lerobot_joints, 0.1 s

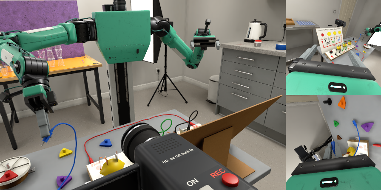R joints 84 55 -89 81 68 -43 -55, 805 -396 215, 70 11 -70, -71 3 -70, 11. L joints -13 46 29 142 -109 49 -4, 475 322 339, 85 -49 -19, -50 -86 -2, 110. Torso joints 613. Camera 1319 -284 507, -88 28 -38, 32 95 -3
{"right_j1.pos": 83.9, "right_j2.pos": 54.7, "right_j3.pos": -89.4, "right_j4.pos": 81.1, "right_j5.pos": 68.3, "right_j6.pos": -42.6, "right_j7.pos": -55.4, "right_grip.pos": 10, "left_j1.pos": -13.4, "left_j2.pos": 46.2, "left_j3.pos": 29.1, "left_j4.pos": 142.2, "left_j5.pos": -109.4, "left_j6.pos": 48.7, "left_j7.pos": -3.7, "left_grip.pos": 100, "t1.pos": 612.7}

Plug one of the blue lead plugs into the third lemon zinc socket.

{"right_j1.pos": 83.9, "right_j2.pos": 53.5, "right_j3.pos": -85.4, "right_j4.pos": 79.2, "right_j5.pos": 69.9, "right_j6.pos": -45.7, "right_j7.pos": -38.2, "right_grip.pos": 0, "left_j1.pos": -13.4, "left_j2.pos": 46.2, "left_j3.pos": 29.1, "left_j4.pos": 142.2, "left_j5.pos": -109.4, "left_j6.pos": 48.7, "left_j7.pos": -3.7, "left_grip.pos": 100, "t1.pos": 612.7}
